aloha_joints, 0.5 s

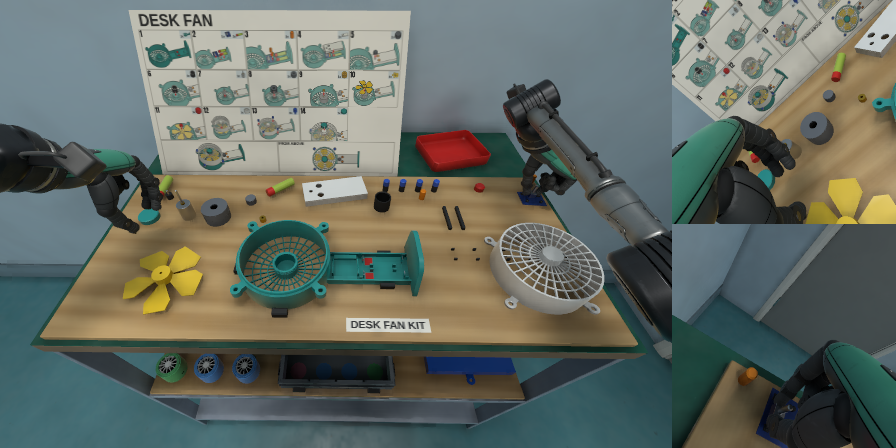R joints 68 26 -38 47 9 -100 96, 632 -424 29, 0 1 -100, -9 -100 -1, 1, tips 15 35 124, 16 58 125, 6 44 72, -10 40 64, -21 40 57. L joints 15 72 -1 128 61 -73 29, 463 298 135, 0 0 -100, -99 15 0, 32, tips 15 -23 124, 23 -70 125, 7 -70 125, -10 -40 66, -22 -40 60. Torso joints 221. Base. Head 0 40. Camera 150 0 469, 66 0 -75, 0 -100 0
[0.255, 1.259, -0.013, 2.232, 1.070, -1.266, 0.514, 0.33, 0.015, -0.023, 0.124, 0.023, -0.070, 0.125, 0.007, -0.070, 0.125, -0.010, -0.040, 0.066, -0.022, -0.040, 0.060, 1.188, 0.457, -0.670, 0.818, 0.155, -1.751, 1.681, 0.01, 0.015, 0.035, 0.124, 0.016, 0.058, 0.125, 0.006, 0.044, 0.072, -0.010, 0.040, 0.064, -0.021, 0.040, 0.057, 0.221, 0.000, 0.000, 0.000, 0.003, 0.698]

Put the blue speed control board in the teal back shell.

[0.253, 1.259, -0.011, 2.232, 1.071, -1.265, 0.513, 0.34, 0.015, -0.023, 0.124, 0.024, -0.070, 0.126, 0.007, -0.071, 0.125, -0.011, -0.040, 0.066, -0.022, -0.040, 0.060, 1.083, 0.583, -0.698, 1.268, 0.251, -1.910, 1.626, 0.00, 0.016, 0.049, 0.120, 0.018, 0.044, 0.120, 0.006, 0.044, 0.067, -0.010, 0.040, 0.059, -0.021, 0.040, 0.054, 0.221, 0.000, 0.000, 0.000, 0.003, 0.698]
